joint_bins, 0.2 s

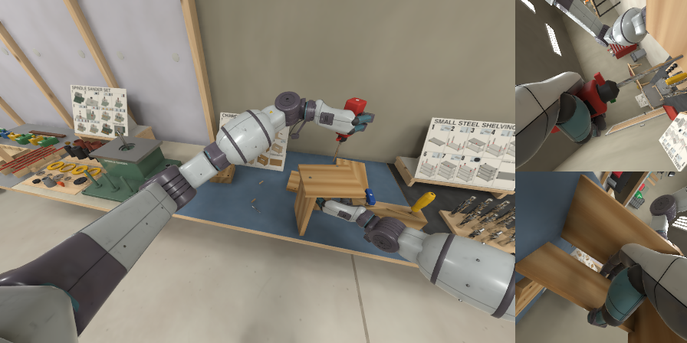R joints 75 60 -83 107 60 20 -88, 747 -151 924, 97 24 1, -24 97 -1, 73, tips 21 10 153, 30 103 155, 6 104 155. L joints 85 19 -51 84 -48 49 34, 782 -207 1213, 51 -86 -3, 85 50 -12, 0, tips 13 -56 141, 27 -38 131, 8 -44 97. Torso joints 473. Base. Head 13 41. Camera 203 17 1442, 74 17 -65, 22 -98 0

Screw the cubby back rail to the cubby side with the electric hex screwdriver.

128 128 127 128 127 129 129 126 128 128 128 128 128 128 128 128 128 122 142 131 146 130 127 132 0 128 128 128 128 128 128 128 128 128 128 128 128 128 128 128
